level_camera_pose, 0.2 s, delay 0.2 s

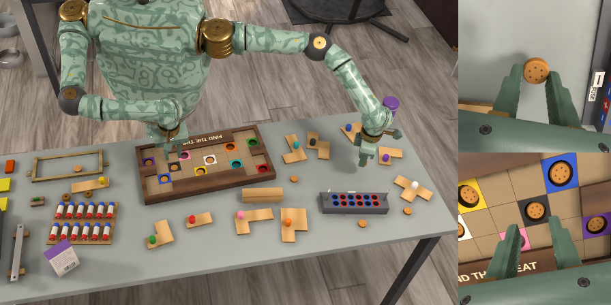R -185 1232 1041, 0 100 -1, -97 0 -25, 31. L 468 1249 1036, 1 100 0, -27 1 -96, 26. Base. Camera 2195, 0 76 65, 100 -1 0
R454808510500600499403500475031 L617812509501600500473501404026 B500500500

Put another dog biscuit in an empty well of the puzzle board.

L617812509501600500473500404025 B495517506
